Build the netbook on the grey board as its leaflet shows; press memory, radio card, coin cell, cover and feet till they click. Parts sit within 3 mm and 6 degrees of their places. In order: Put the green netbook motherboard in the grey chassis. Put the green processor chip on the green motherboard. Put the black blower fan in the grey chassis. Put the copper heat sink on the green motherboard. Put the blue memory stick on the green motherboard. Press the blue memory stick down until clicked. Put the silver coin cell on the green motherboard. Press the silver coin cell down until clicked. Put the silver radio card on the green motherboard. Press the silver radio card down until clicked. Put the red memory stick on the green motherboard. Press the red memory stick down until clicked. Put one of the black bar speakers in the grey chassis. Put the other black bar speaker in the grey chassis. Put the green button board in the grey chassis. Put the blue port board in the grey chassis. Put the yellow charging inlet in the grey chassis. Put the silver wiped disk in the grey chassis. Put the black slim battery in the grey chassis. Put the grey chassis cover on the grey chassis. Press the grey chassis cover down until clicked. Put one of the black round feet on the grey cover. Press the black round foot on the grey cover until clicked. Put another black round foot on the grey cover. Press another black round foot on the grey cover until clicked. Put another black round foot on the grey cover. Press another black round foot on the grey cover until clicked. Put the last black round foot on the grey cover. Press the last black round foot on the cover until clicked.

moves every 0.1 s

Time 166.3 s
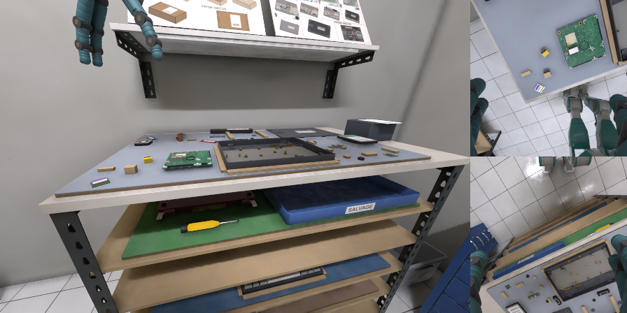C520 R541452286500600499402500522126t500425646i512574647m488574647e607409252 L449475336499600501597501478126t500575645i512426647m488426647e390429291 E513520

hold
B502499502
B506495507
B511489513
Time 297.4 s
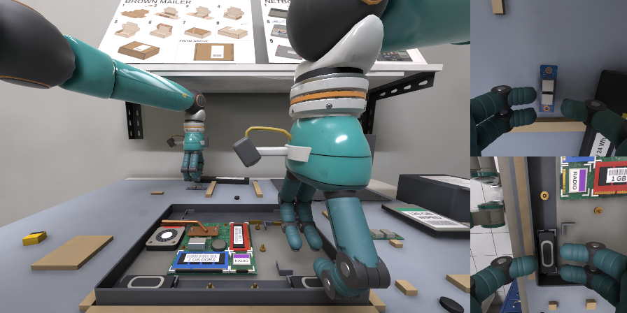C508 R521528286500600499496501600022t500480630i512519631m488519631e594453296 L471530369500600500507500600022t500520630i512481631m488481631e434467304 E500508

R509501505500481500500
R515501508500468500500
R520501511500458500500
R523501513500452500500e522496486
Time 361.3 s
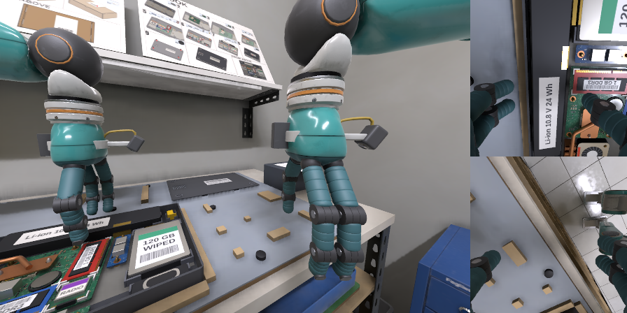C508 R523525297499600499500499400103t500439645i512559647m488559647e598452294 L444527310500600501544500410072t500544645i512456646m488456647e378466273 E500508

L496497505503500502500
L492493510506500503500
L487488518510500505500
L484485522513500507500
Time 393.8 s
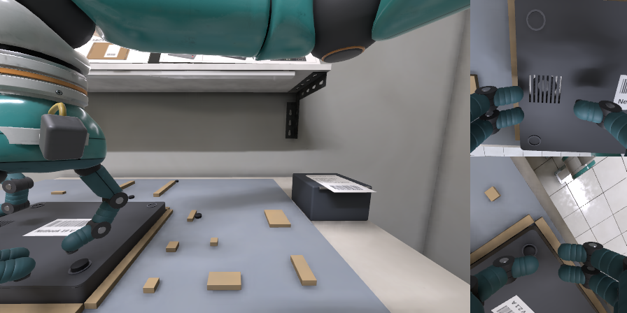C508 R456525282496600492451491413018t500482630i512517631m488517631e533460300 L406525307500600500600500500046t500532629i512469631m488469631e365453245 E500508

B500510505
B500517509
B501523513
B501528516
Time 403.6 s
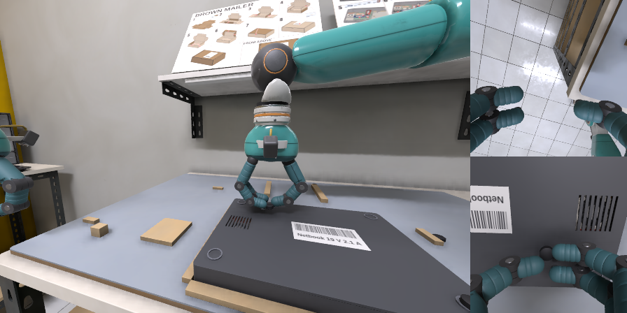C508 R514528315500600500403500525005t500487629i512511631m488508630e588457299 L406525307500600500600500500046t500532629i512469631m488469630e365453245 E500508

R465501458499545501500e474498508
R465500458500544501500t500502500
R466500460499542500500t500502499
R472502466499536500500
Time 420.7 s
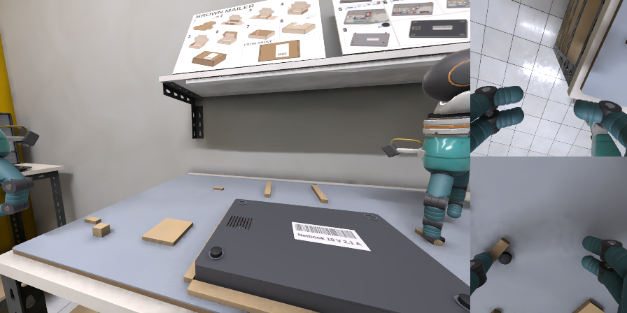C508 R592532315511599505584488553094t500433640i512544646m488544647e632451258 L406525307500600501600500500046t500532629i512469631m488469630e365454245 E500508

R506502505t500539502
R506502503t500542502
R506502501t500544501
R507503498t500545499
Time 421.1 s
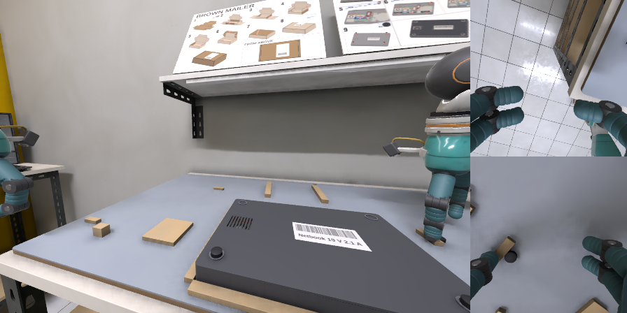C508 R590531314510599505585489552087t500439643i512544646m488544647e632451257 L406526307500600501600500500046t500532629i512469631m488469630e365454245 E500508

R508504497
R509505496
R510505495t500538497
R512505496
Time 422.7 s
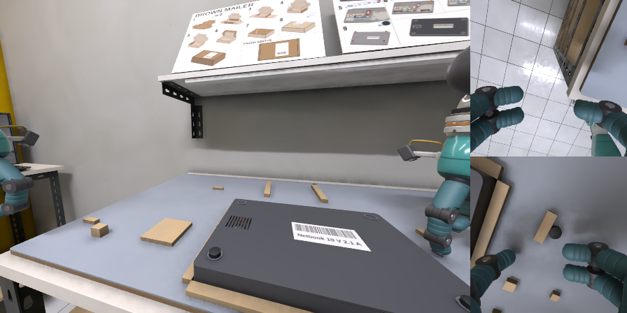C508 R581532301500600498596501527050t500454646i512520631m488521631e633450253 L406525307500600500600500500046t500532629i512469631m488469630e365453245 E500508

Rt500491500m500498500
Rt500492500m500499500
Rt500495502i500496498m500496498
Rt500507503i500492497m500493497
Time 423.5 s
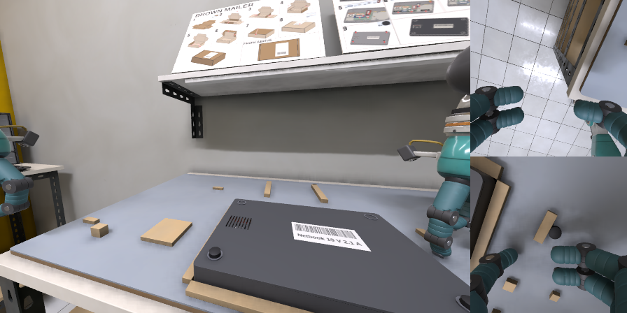C508 R581532301500600498596501527035t500458648i512510626m488510626e633450253 L406525307500600500600500500046t500532629i512469631m488469630e365453245 E500508

hold
Rt500502500
hold
R503499504501498499500t500500499i500503505m500503504
R507499510502496498500t500499499i500516514m500514512e498498503
R513497517503492496500t500496498i500530519m500526517e497496504
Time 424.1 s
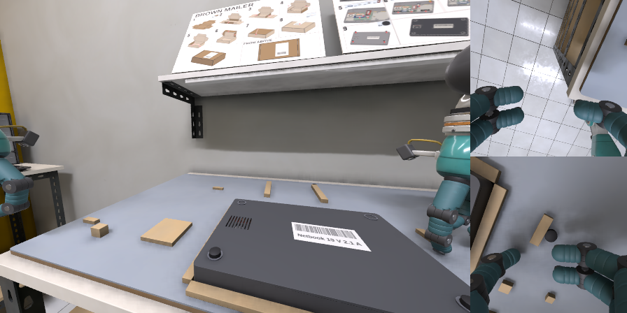C508 R583532303501600500595499530036t500460647i512514632m488513631e633450253 L406525307500600500600500500046t500532629i512469631m488469630e365454245 E500508

R517496523503489494500t500494498i500526513m500528514
R519496526503487493500i500521507m500520508
R520496527503487492500t500496499i500510502m500512503
R517500522503491494500t500507497
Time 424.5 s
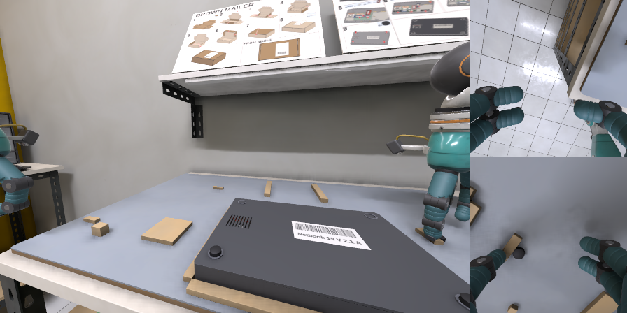C508 R590530313510599504588490547084t500441646i512542646m488541646e632449257 L406525307500600501600500500046t500532629i512469631m488469630e365453245 E500508

R512504516503496496500t500517497m500503501
R508504511502499498500t500526499
Rt500532501
R506503507t500536501
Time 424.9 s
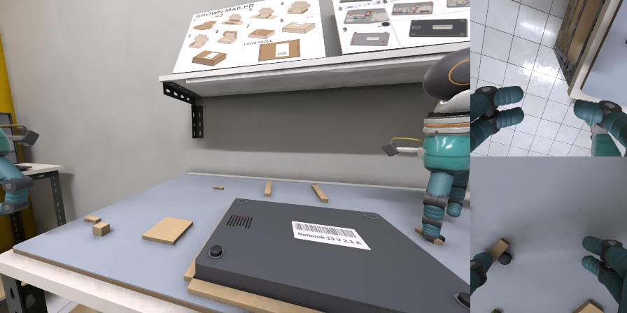C508 R592531316511599505584488553094t500433641i512543646m488544647e632450258 L406525307500600501600500500046t500532629i512469631m488469630e365453245 E500508

R506502505t500540501
R506502503t500543501
R506502500t500545500
R507503498t500546499
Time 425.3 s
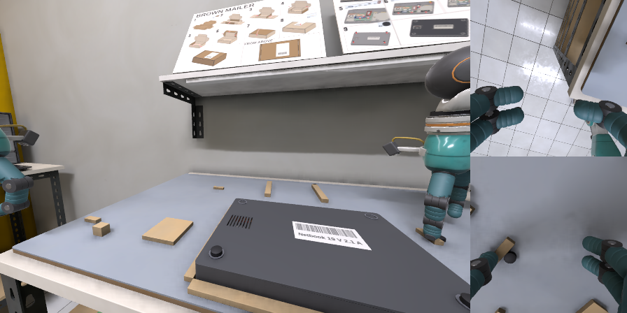C508 R591531314510599505585489552088t500439643i512543646m488544647e632450257 L406525307500600501600500500046t500532629i512469631m488469630e365453245 E500508

R508504496
R509504495
R510505494
R512505495
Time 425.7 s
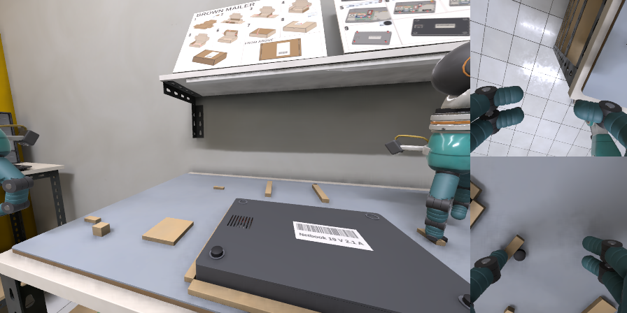C508 R589530312509599506586489550079t500448645i512543646m488544647e633449256 L406525307500600500600500500046t500532629i512469631m488469630e365453245 E500508

Rt500525499i500499498m500498498
R511503496500500496500t500509500i500490486m500490486
R508500494499502498500t500505500i500488484m500488484
R498501487498508502500t500504500i500489488m500490487
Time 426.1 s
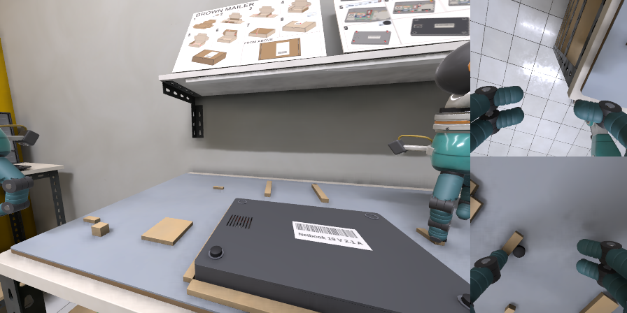C508 R589530311509599506587489547070t500447645i512534636m488534636e633449255 L406525307500600500600500500046t500532629i512469631m488469630e365453245 E500508

R484504478497515506500i500490495m500490495
R478505476496515508500t500502500i500490499m500490499
R482503483496512506500t500503500i500499499m500499499
R490502491498507504500t500510500i500499499m500500499
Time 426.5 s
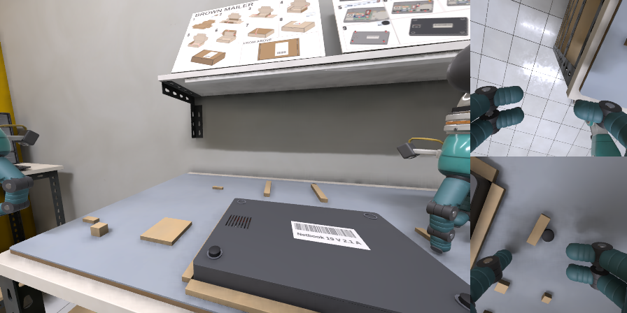C508 R582532302501600500596499529055t500452645i512524631m488524631e633449253 L406525307500600500600500500046t500532629i512469631m488469630e365453245 E500508

Rt500501500i500495500m500495500
Rt500499500i500495500m500495500
R500500499t500491500i500495500
Rt500491500m500497500
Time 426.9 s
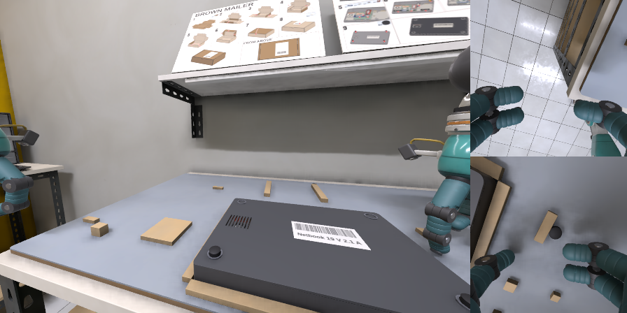C508 R581532301499600499596501527050t500453645i512521630m488521630e633449253 L406525307500600500600500500046t500532629i512469631m488469630e365453245 E500508

Rt500492500
Rt500495500
Rt500493502i500497499m500498499
Rt500504503i500493497m500494497
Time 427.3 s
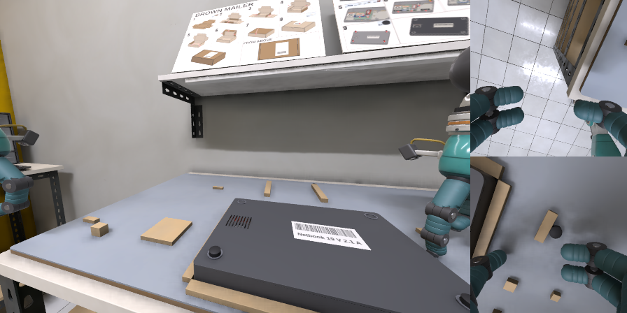C508 R581532301499600499596501527057t500444646i512519630m488519630e633449253 L406525307500600500600500500046t500532629i512469631m488469630e365453245 E500508

Rt500515503i500490496m500491496
Rt500516501
Ri500496498m500496498
Rt500505499i500498499m500498499
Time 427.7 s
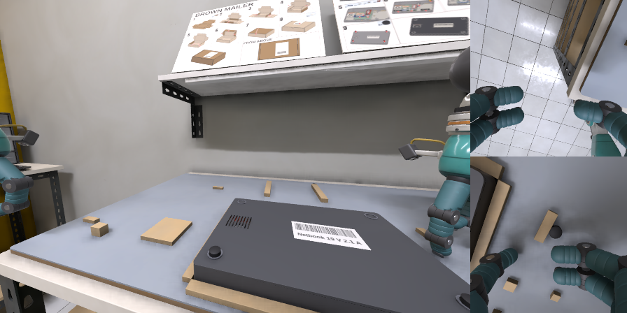C508 R581532301499600499596501527035t500458648i512510626m488511627e633449253 L406525307500600500600500500046t500532629i512469631m488469630e365453245 E500508

Ri500499500
Rm500499500
R501500501
R504499506500498499500t500501499i500506506m500505506
R508498511501494497500t500498499i500520515m500517514
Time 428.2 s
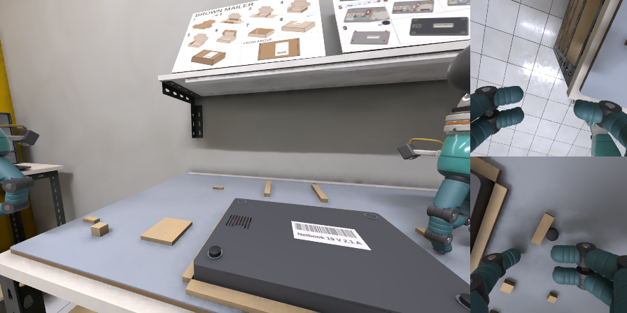C508 R582532303500600499596500529034t500461647i512512630m488512630e633449253 L406525307500600500600500500046t500532629i512469631m488469630e365453245 E500508

R514497519503491495500t500495498i500532518m500530518
R518497524503489493500i500525512m500524512
R520496526503487493500i500518506m500519507
R520497526503487493500t500499499
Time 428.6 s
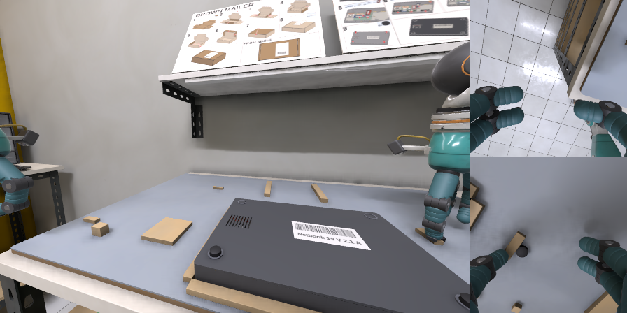C508 R590530312508600504588491546080t500444646i512541646m488541646e633450256 L406525307500600501600500500046t500532629i512469631m488469630e365453245 E500508

R517501522503492494500t500510497
R511504515503497496500t500519498
R507504511503500498500t500528500
Rt500533501
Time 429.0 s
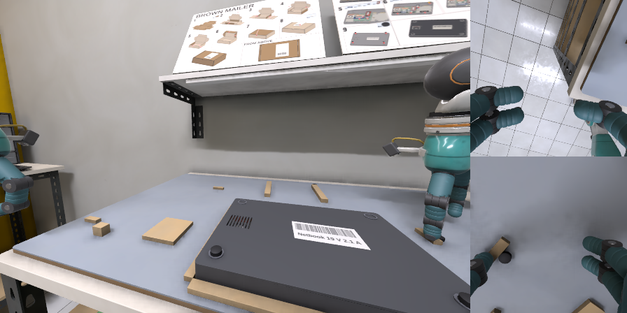C508 R592531315511599505584488553094t500433641i512544646m488544647e632451258 L406525307500600501600500500046t500532629i512469631m488469630e365453245 E500508

R506503507t500537501
R506503505t500540501
R506502503t500543501
R506503501t500544500
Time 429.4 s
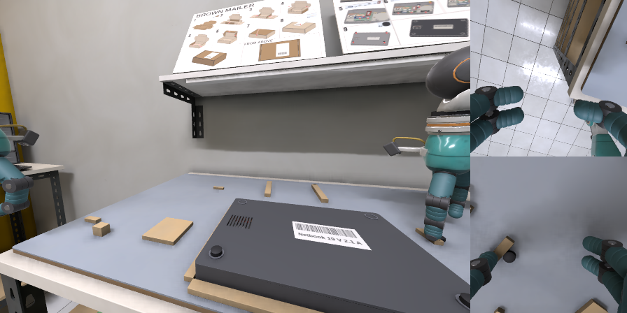C508 R591531314510599505585489552088t500438643i512544646m488544647e632450257 L406525307500600501600500500046t500532629i512469631m488469630e365453245 E500508

R507503499t500545499
R508504497t500543498
R509504495
R510505495
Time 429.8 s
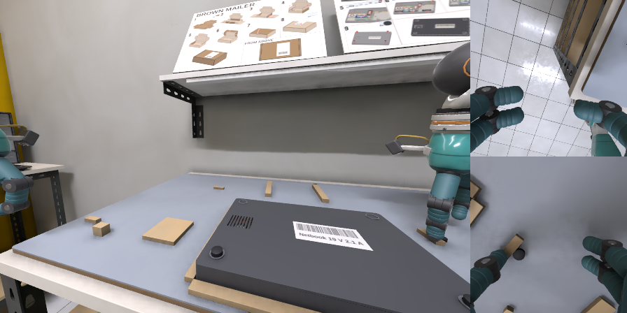C508 R589530312509599506586489550079t500447646i512544646m488544647e633450255 L406525307500600500600500500046t500532629i512469631m488469630e365453245 E500508

R512505496
R512505497t500520499i500497495m500497495
R511502496500501496500t500507500i500488484m500489484
R507500494499503498500t500504500i500488485m500489485
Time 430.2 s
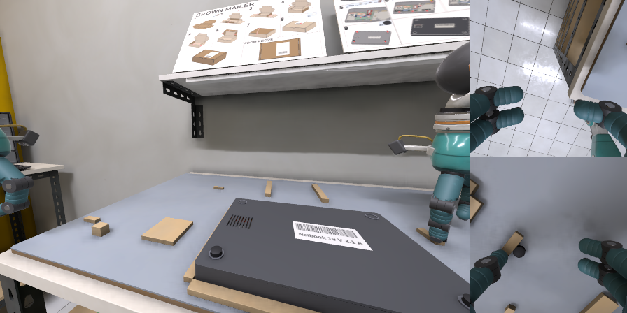C508 R590530311510599506587489547071t500446645i512535637m488535637e633450255 L406525307500600500600500500046t500532629i512469631m488469630e365453245 E500508

R495501486497509503500t500504500i500490489m500490489
R482504477496515507500i500490496m500490496e501496496
R478505477496515508500i500489499m500490499
R483503484497511506500t500504500i500499500m500500499
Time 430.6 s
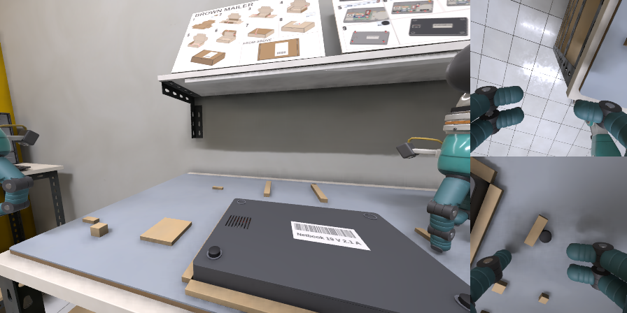C508 R583532303501600500595499530055t500451645i512523630m488524631e633449253 L406525307500600500600500500046t500532629i512469631m488469630e365453245 E500508

R492502492498506503500t500511500i500500499m500499499
Rt500503500i500496500m500495500
Rt500499500i500495500m500496500
Rt500489500m500496501
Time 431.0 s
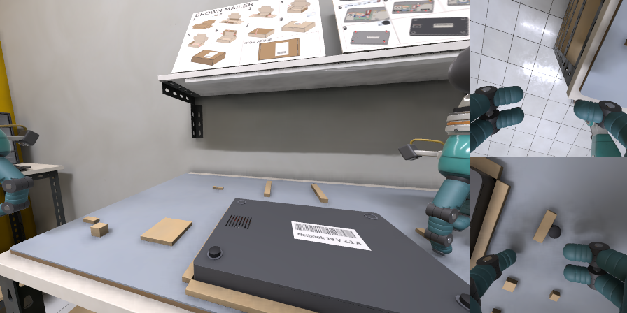C508 R582532301499600499596501527048t500456645i512521630m488522630e633449253 L406525307500600500600500500046t500532629i512469631m488469630e365453245 E500508

Rt500489500i500498500m500497500
Rt500491500
Rt500493500
Rt500495502i500497499m500497499
